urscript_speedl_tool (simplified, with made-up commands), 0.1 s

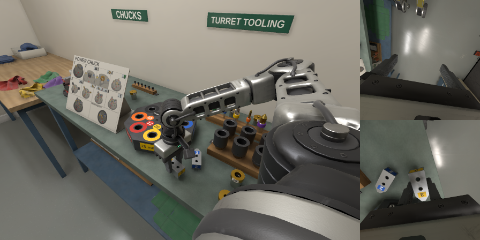R -20 444 361, 0 100 1, -72 0 -70, 34. L -366 53 -45, 0 100 0, -61 0 -80, 110. Base. Head -53 36. Camera 1360, 0 58 81, 100 0 0

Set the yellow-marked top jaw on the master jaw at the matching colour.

right: speedl(in_tool([-0.045, 0.059, -0.040, 0.01, -0.01, 1.33]), a=5)
right: rq_move(255)
left: speedl(in_tool([0.000, 0.000, 0.000, 0.00, 0.00, 0.00]), a=5)
left: rq_move(0)
set_base([0.000, 0.000, 0.00])
set_head([0.00, 0.00])
